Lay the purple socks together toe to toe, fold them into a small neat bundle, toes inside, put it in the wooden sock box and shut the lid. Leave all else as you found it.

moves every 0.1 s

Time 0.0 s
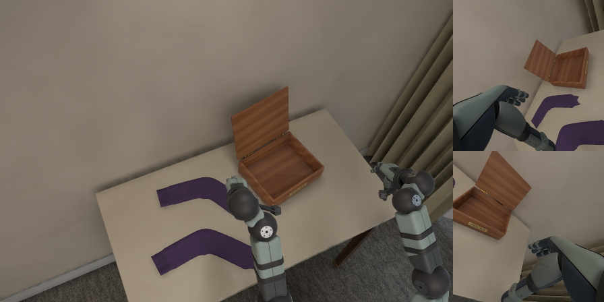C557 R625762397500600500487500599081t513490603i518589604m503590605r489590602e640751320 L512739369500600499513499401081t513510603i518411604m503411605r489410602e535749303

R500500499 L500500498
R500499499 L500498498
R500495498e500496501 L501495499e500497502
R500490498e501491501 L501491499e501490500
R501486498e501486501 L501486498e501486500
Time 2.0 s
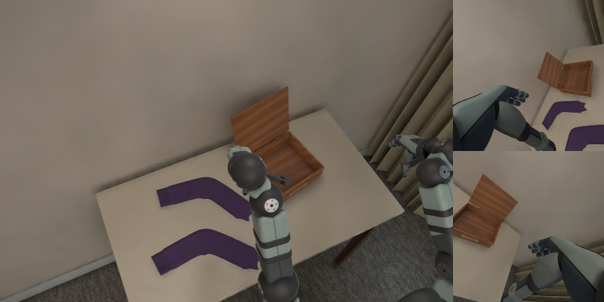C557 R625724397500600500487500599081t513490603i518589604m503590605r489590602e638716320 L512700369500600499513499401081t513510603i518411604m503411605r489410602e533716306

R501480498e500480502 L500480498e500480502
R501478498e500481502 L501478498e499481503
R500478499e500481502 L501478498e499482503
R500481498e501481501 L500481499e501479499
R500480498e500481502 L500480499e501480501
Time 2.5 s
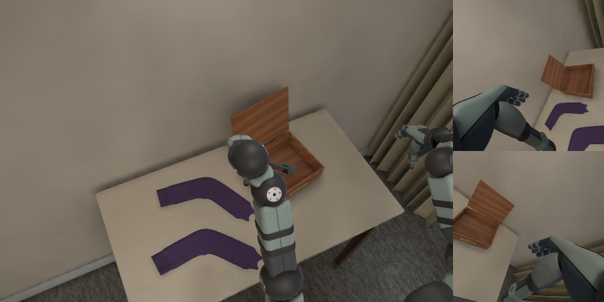C557 R625714397500600500487500599081t513490603i518589604m503590605r489590602e639705320 L512690369500600499513499401081t513510603i518411604m503411605r489410602e533704306

R501478498e500481502 L501478498e500481503
R501479498e500480502 L501479498e500481502
R501480499e501481501 L501480498e501479500
R501480499e500481502 L501479498e500480501
R501480498e500481502 L501480498e501480500
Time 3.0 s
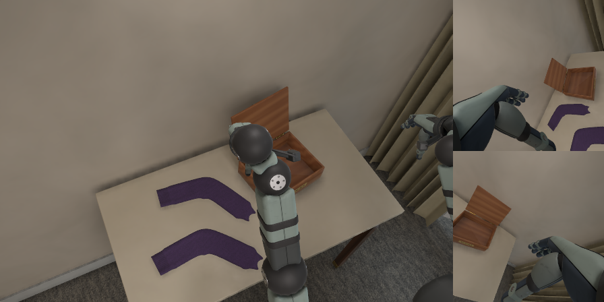C557 R625701398500600500487500599081t513490603i518589604m503590605r489590602e639693320 L512678369500600499513499401081t513510603i518411604m503411605r489410602e533693306

R500481498e501480501 L500482498e502478497
R500484498e504480500 L500485498e504474491
R500489498e504484501 L501488498e503478491
R501494498e502492502 L501493497e501489497
hold
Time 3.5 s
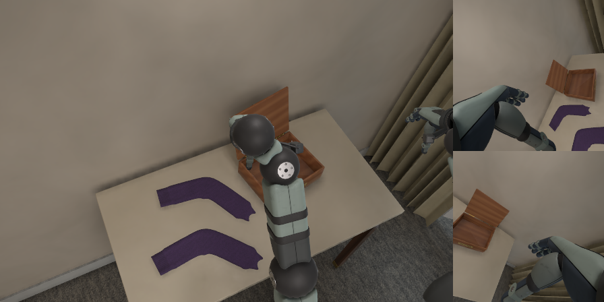C557 R625695397500600500487500599081t513490603i518589604m503590605r489590602e640684320 L512672369500600499513499401081t513510603i518411604m503411605r489410602e535682302

L500500499
hold
hold
hold
B500501500
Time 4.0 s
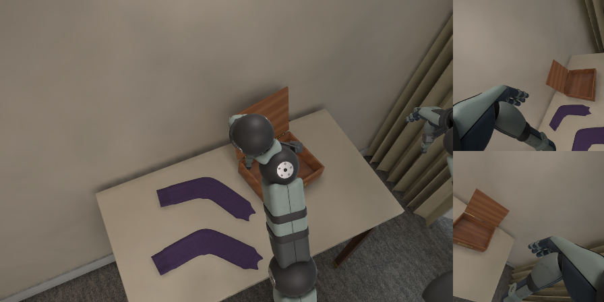C557 R625695398500600500487500599081t513490603i518589604m503590605r489590602e640684320 L512672369500600499513499401081t513510603i518411604m503411605r489410602e535682303

B502507502
B505516505
B509526508
L493502502 B512535511
B514543514
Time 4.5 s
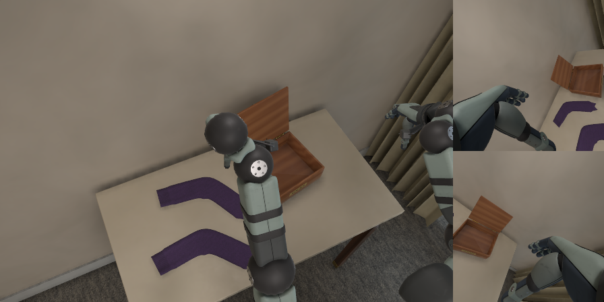C557 R608696401500600500484500599081t513490603i518589604m503590605r489590602e627684323 L497672369500600499516499401081t513510603i518411604m503411605r489410602e523682304

B516550515
B518555517
R500498496 B519558518
B519559518
B518559518
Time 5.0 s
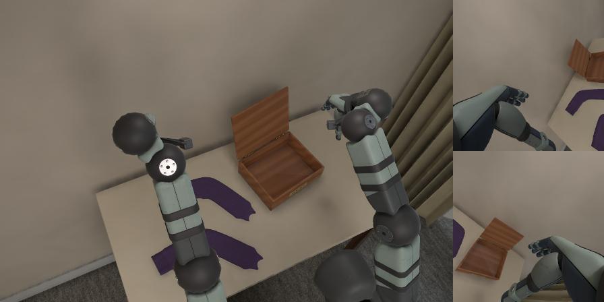C557 R566695406500600500477500597081t513490603i518589604m503590605r489590602e592684330 L457672367500600499522499402081t513510603i518411604m503411605r489410602e489682304

B518557518
B517554517
B516549515
B514542513
B511534511
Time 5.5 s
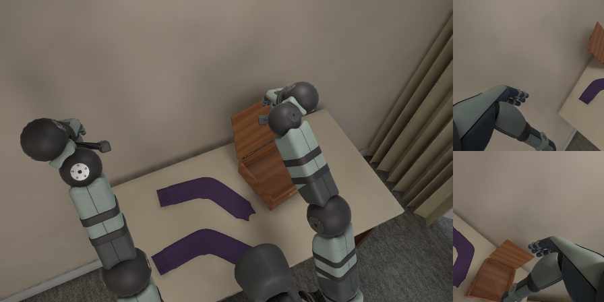C557 R528695409501600500472500596081t513490603i518589604m503590605r489590602e559684334 L421672363501600499528499404081t513510603i518411604m503411605r489410602e457682301

B508525508
B506516505
hold
hold
hold
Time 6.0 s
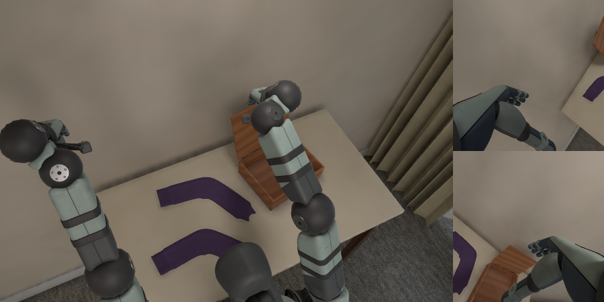C557 R522695409500600500471500596081t513490603i518589604m503590605r489590602e550684335 L416671362500600499529499404081t513510603i518411604m503411605r489410602e449682301

hold
hold
hold
hold
hold
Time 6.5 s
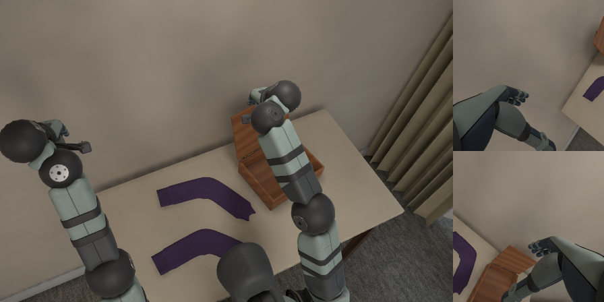C557 R521695409500600500471500596081t513490603i518589604m503590605r489590602e549684335 L415672362501600499529499404081t513510603i518411604m503411605r489410602e449682301

hold
E499502
L501500498 E491518
E475547
E457581
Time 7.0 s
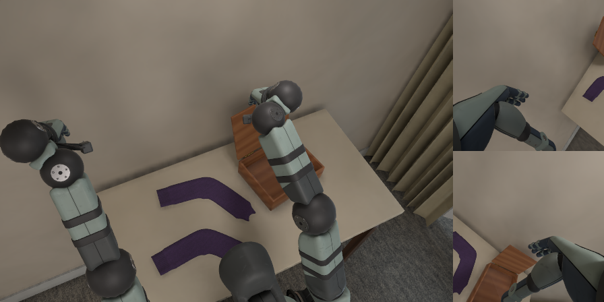C557 R522695409500600500471500596081t513490603i518589604m503590605r489590602e549684335 L415672362500600499529499404081t513510603i518411604m503411605r489410602e449682301

E442609
E435625
E435624
E445606
E461574
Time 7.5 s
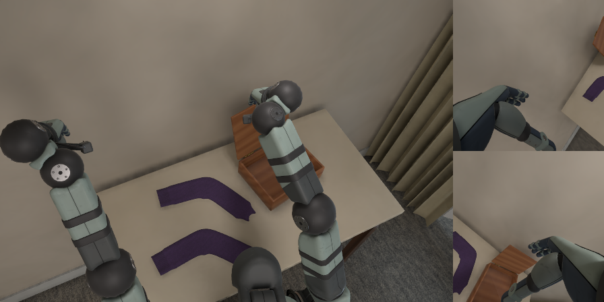C557 R522695409500600500471500596081t513490603i518589604m503590605r489590602e549684335 L415672362500600499529499404081t513510603i518411604m503411605r489410602e449682301

hold
hold
hold
hold
hold
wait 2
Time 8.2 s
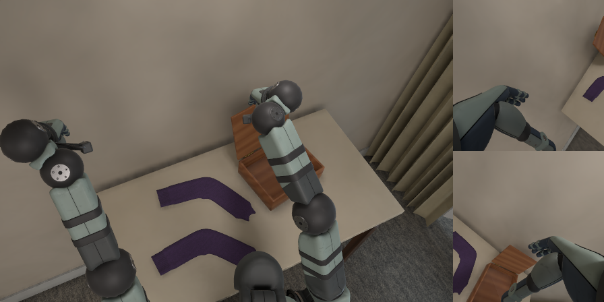C557 R522695409500600500471500596081t513490603i518589604m503590605r489590602e549684335 L415672362500600499529499404081t513510603i518411604m503411605r489410602e449682301

R502509499500499500500t500503501i500497501m500497500r500497500e512498502 L503509502t500497501i500503501m500503500r500504500
R502519499500498500500t500507501i500493501m500493500r500493500e529495502 L505520507t500494501i500507501m500507500r500507500
R504529499500496500500t500510501i500490501m500490500r500490500e546496505 L508532512500500500500t500491501i500509501m500510500r500509500
R504536498501495501500t500510500i500490500m500489500r500490500e554501508 L510542516500499500500t500489500i500510500m500511500r500510500
R502543498501494501500t500510500i500491500m500489500r500490500e553508512 L511552519t500489500i500510500m500511500r500511500
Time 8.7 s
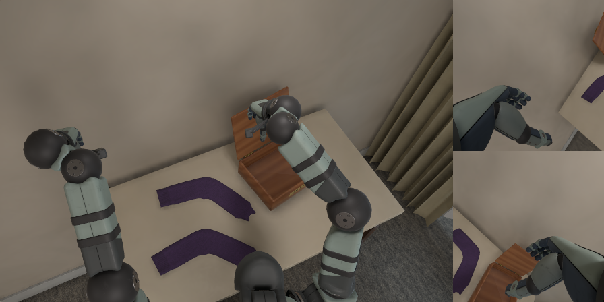C557 R523709409500600500465500594063t513501605i518577606m503578605r490578602e568683337 L418688369501600499530499405064t513499605i518423606m503423605r490422602e452679293

R501549499501493501500t500510500i500490500m500489500r500490500 L510559521500499500500t500489500i500510500m500511500r500511500
R499552498501492500500t500511500i500490500m500489500r500489500 L510561522t500489500i500510500m500511500r500511500
R499553497501492500500t500512500i500489500m500489500r500489500 L510561523501499500500t500489500i500511500m500511500r500511500
R501553498501493501500t500505500i500498500m500498500r500494500 L511561523t500494500i500502500m500502500r500505500
R503553498501493501500t500498500i500499500m500499500 L512560523t500502500i500501500m500501500
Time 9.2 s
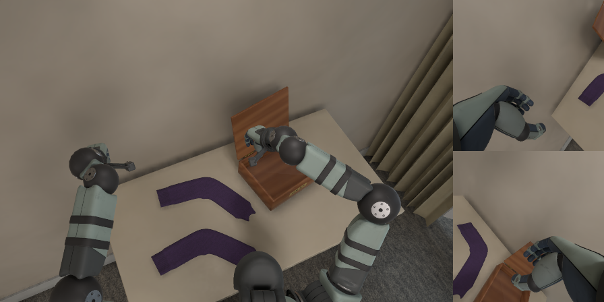C557 R523738409499600503452497588038t513515605i518565606m503565605r490564602e589692345 L424722381501600499531499405037t513485605i518435606m503435605r490436602e435682288

R504552498501493500500t500499500i500497500m500497500r500498500 L513561522500499501500t500501500i500503500m500503500r500502500
R503552498500493501500t500504500r500497500e517525517 L512561522t500496500r500503500
R502552498500492501500e515527517 L511561523t501486498i500507499m500503499
R502552498501492500500t500508499i500495499m500498499e512526515 L510561523501499500500t500499500i500501500m500501500r500501500
R502552498501493500500t500501500i500500499m500500499r500501500 L510561522t500501500
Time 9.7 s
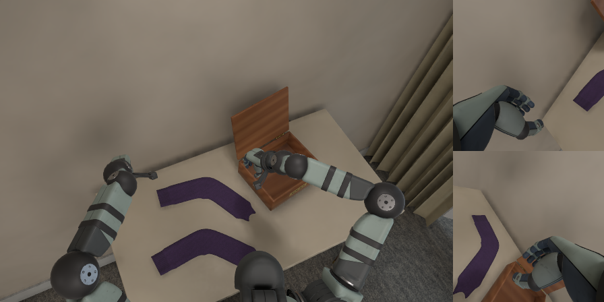C557 R524767409498600504440496580028t513519604i518559605m503560605r490561602e599705353 L430756394500600499532499405028t513480604i518440605m504439605r490439602e429691301

R502551498500493500500t499500500m500499500r500500499 L511561521
R502551498500493500500t500499500i500502500m500500501r500500499 L511561522500499500500
R502552498500493500500r500499500 L511560522
R502552498500493500500r500500501 L511560522
R502551499500493500500e502530514 L511561522501499500500
